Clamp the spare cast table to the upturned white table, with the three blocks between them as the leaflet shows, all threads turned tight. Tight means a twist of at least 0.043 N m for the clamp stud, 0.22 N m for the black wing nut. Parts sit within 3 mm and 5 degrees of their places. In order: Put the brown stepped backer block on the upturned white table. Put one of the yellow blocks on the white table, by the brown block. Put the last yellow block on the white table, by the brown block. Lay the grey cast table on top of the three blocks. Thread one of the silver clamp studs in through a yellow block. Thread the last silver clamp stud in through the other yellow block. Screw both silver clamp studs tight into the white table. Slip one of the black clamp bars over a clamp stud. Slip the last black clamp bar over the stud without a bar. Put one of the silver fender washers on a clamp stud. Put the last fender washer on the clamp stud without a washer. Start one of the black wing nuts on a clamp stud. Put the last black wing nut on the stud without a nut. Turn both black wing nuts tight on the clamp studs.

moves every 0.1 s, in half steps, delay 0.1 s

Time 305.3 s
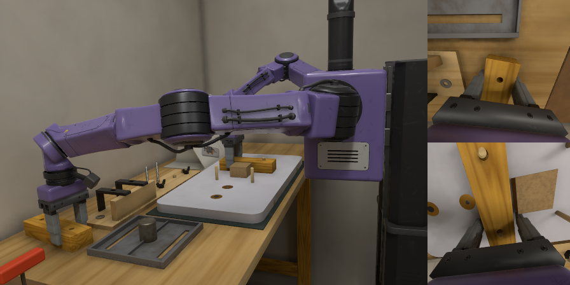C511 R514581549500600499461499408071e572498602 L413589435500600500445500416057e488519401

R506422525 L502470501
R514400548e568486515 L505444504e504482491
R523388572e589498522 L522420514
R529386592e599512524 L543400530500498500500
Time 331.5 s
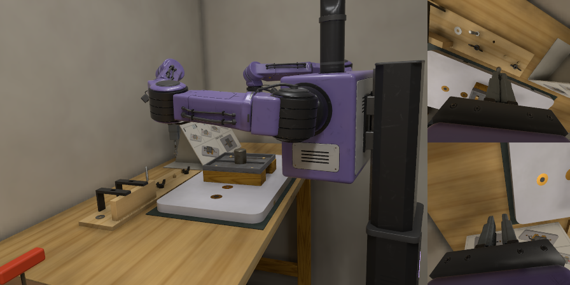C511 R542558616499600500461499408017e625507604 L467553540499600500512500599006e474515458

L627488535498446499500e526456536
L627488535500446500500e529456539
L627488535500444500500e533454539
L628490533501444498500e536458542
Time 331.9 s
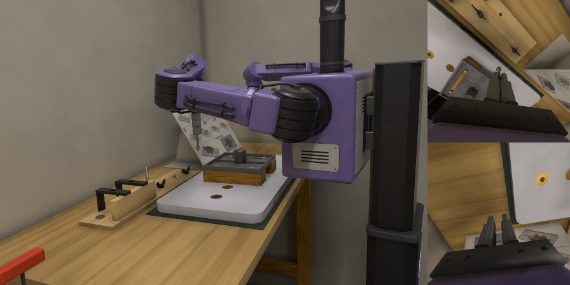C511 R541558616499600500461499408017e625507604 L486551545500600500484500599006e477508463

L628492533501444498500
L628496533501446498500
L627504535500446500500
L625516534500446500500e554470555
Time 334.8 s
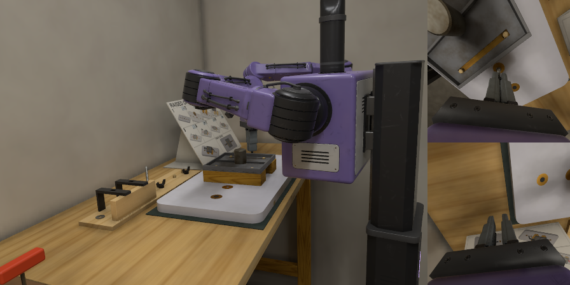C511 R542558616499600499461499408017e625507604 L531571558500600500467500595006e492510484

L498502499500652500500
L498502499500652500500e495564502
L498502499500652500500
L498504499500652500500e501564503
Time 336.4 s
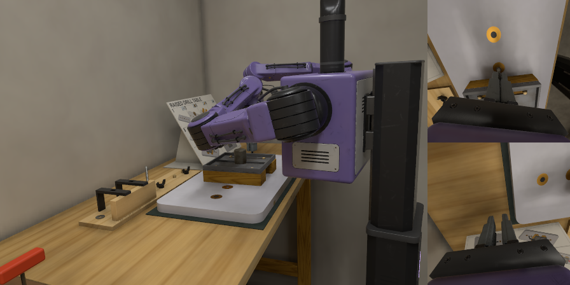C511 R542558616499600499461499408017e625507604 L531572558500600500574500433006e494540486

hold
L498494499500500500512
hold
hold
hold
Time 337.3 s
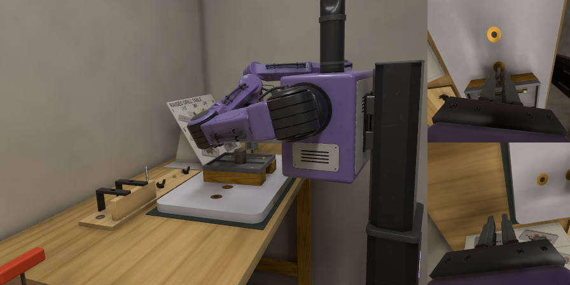C511 R542558616499600499461499408017e625507604 L531570558500600500574500433018e494538486

R495500472500442500500 L462436483500458500500
R493500457500414500500 L432434470500428500500
R491500448500392500500 L406446460500400500500
R489500440502380501500 L390462453500382500500e436434428
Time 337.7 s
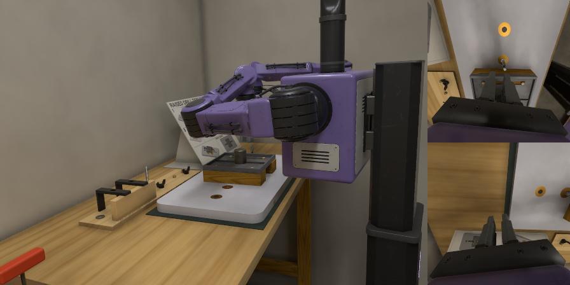C511 R541558612499600499490499401017e625507604 L525561555499600500587500451018e490530484

R488502438502376501500 L382478450500374500500
R488502438502374501500 L382490450500372500500
R490502439500372500500 L382498450500372500508e451460414
R490502439500372500500 L382504450500372500500e457468419
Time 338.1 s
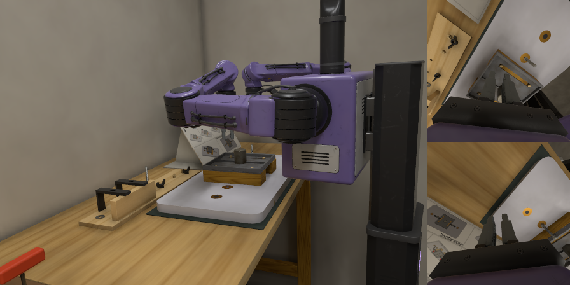C511 R539559604499600500544500410017e623508605 L510558549500600500600500505018e481521472

R490500439500372500500e484504506 L381506449500372500500e463472422
R490502439499372502500 L381506449500372500500e470472425
R490502439499372502500 L381508449500374500500e475470428
R490502439499372502500 L382508450500374500500e481470435
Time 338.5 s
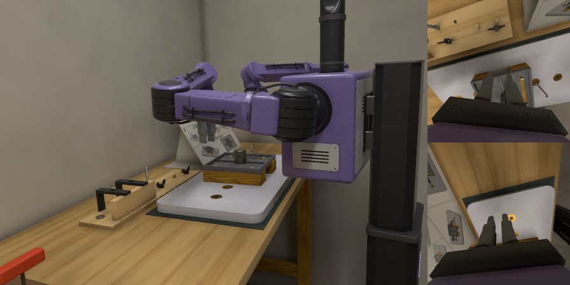C511 R538559594500600500593500464017e621508605 L490558541500600500570500572026e475516460

R490500439500372500500 L382506450499374502500e486472439
R491502437500372500500 L381506449499372502500e489476447
R488502438500372500500 L381508449499372502500e492480450
R488502438499372502500 L381508449500372500500e494480456
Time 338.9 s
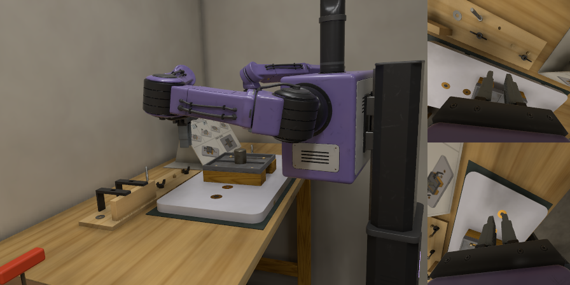C511 R536559585500600500595500530017e618508606 L472560533500600500511500599026e472512451

R490502439499372502500 L381512449500372500500e495484463
R490502439499372502500 L380512451500372500500e498486466
R491504437499372502500 L388518452499380502500e497492477
R491506437500372500500 L401524458499392502500
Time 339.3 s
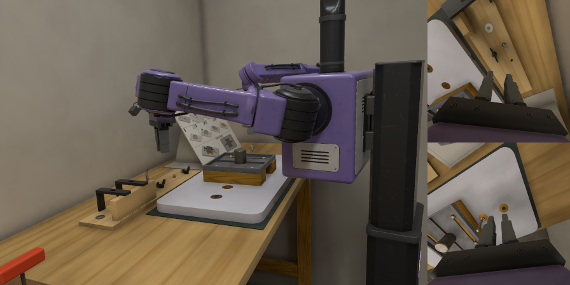C511 R534559576500600500557501582017e613508607 L454561526501600500447500585026e471509444

R490506439500372500500 L425528467499418502500
R490506439499372502500 L453532479500448500500
R490508439499372502500 L476528489
R490512439499374502500 L491520496
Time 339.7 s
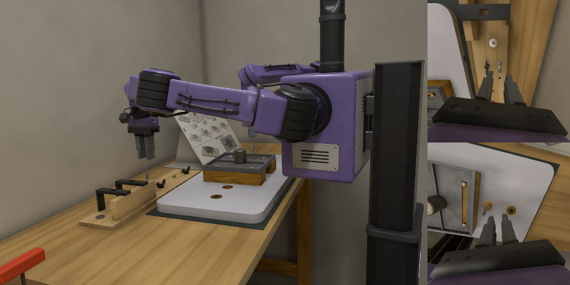C511 R533560566500600500493500600017e607508607 L442565521500600500416500555026e471509442

R491522446499388502500e456518500
R492538459499414502500e464526502 L500504500
R497552472500444500500e474532504
R498556486e484534506
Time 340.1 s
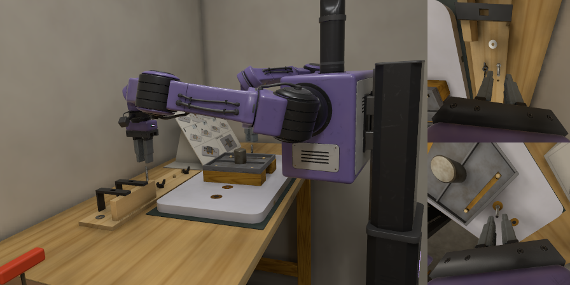C511 R531564558500600500441500581017e600509607 L442567521500600500415500553026e470510442

R501548494e490524502
R501532498e498518504
hold
hold
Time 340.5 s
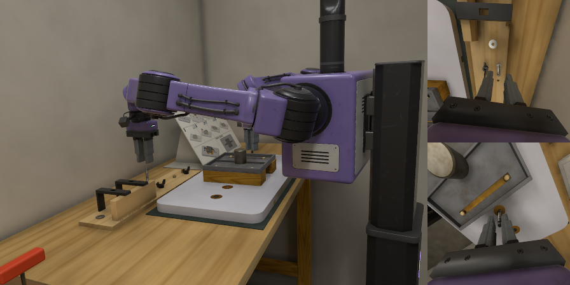C511 R531571557500600500434500576017e598514608 L442568521500600500415500553026e470510442

hold
hold
hold
R499500502 L502518501
R497500503500500500483 L501536503
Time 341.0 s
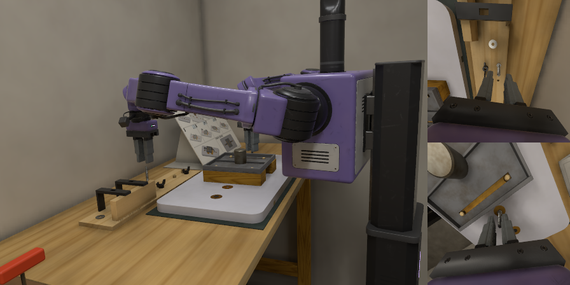C511 R531571557500600500435500576017e598514608 L442568521500600500415500553026e470510442

L502552501
R497500501500508500500 L499554502
R500500500500544500500 L500542500
R500500500500590500500 L500524500500500500474e498516499
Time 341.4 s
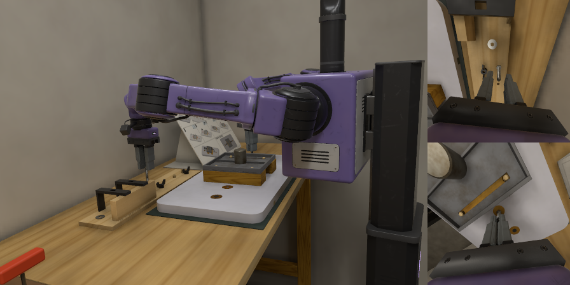C511 R531571558500600500436500577006e598514608 L442574521500600500415501553026e470512443

R500500500498626499500
R500500500498646499500
R500500500498652499500e504472495
R500500500498656499500
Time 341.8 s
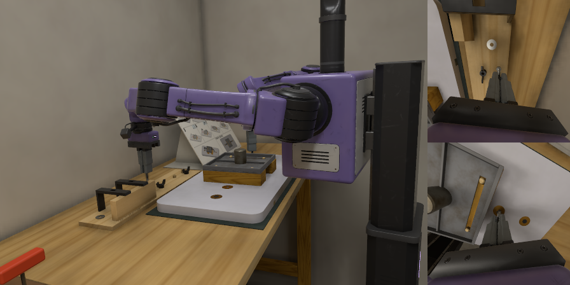C511 R531571558499600500491500600006e599511607 L442576521500600500415500553006e470514443

R501500498499656497500
R501500498499650497500e499472493
R499500497498612499500
R499500497498568499500
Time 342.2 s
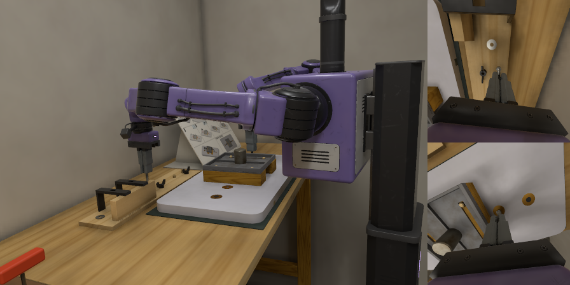C511 R531571558499600500565500576006e599506606 L442576521500600500415500553006e470514443

hold
hold
hold
hold
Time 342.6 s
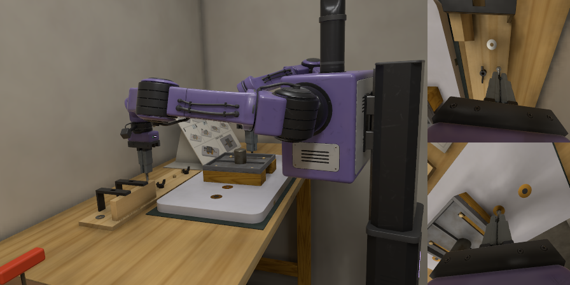C511 R531571558499600500579500561006e599505606 L442576521500600499415500553006e470514443

R499500497498544499500 L500486500
R499500497498590499500 L500468500
R499500497498630499500 L501446498
R499500497498648499500e501464487 L506434496500494500500
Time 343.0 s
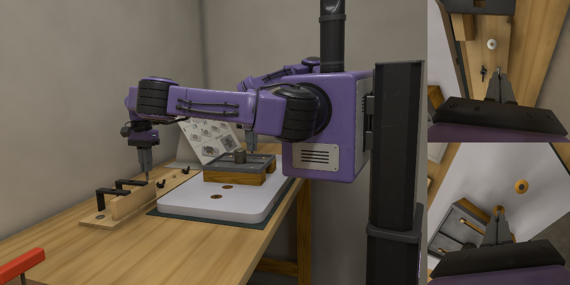C511 R531571558500600500592500540006e599503605 L442574521500600499415501553006e470513443

R499500497498654499500 L526438490502466501500
R499500497498656499500e500464485 L552450482500436500500e507454466
R497500497500656500500 L577466475500406500500e509450456
R497500497500656500500 L591478468500392500500e512448453
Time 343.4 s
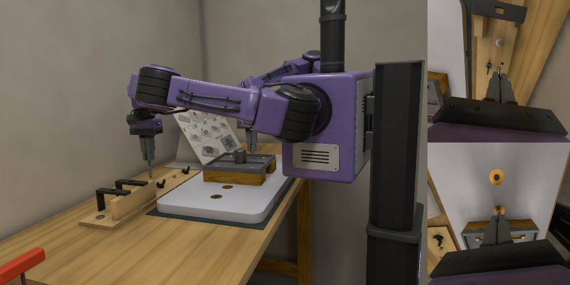C511 R531571558500600499596500473006e599497603 L445566520500600500409500542006e471507440

R496500498500656500500 L598488467500384500500e516444455
R496500498498658499500 L599494465501380498500e521442459
R496500498498658499500 L601496466499378497500e523440464
R496500498498658499500 L601498464499378497500e527440468
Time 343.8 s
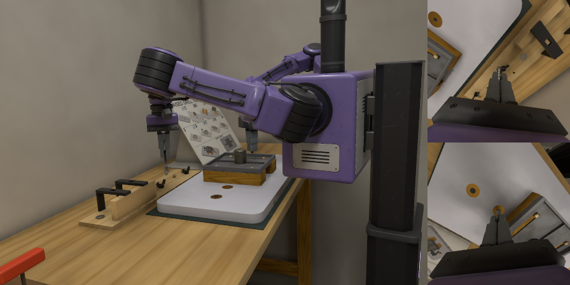C511 R531572558499600500547500412006e599491600 L459563516499600500401499487006e473499433

R496500498498658499500 L601500466499378497500e529438474
R496500500498656499500 L601500466501380498500e535436476
R496500500498656499500 L601500466501380498500e539434480
R496500500498656499500 L601500466501380498500e544432485
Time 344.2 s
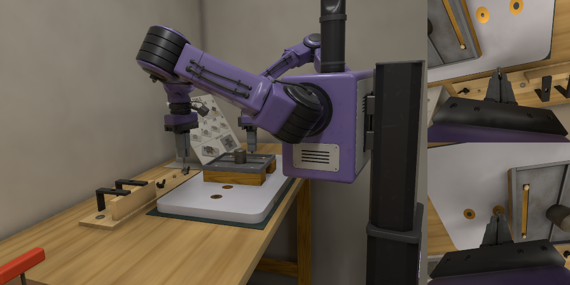C511 R531572558499600500458499409006e598483595 L476562510499600500433500425006e477490429

R496500500498658499500 L599502465499378497500e548432491
R496500500500658500500 L598502467499378497500e554430496
R497500503500658500500 L598506467500378500500e559430500
R497500503500658500500 L597508469500382500500e564430504
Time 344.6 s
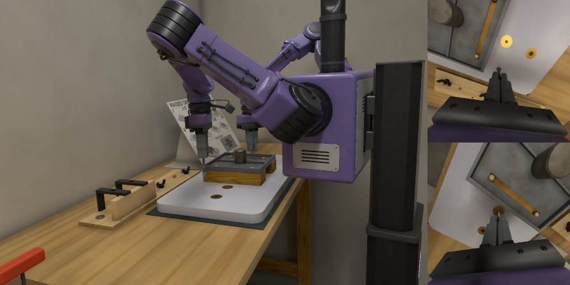C511 R531572557500600499405500468006e597474587 L491563505500600500490500401006e484480427

R497500503500658500500 L587514471500394500500e561440510
R497500503500650500500 L572520475500412500500
R497500503500612500500 L547526484501440498500
L524528491
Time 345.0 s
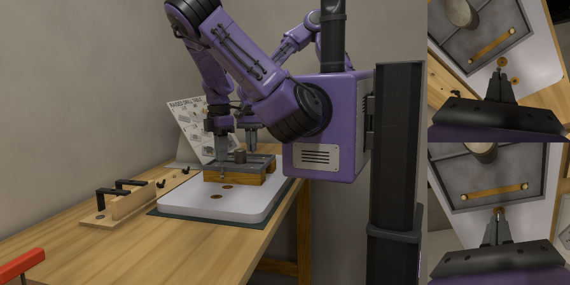C511 R531572557500600499407500538006e594465576 L503564501499600500538500408006e493470428

L510522498
L502514501
hold
hold
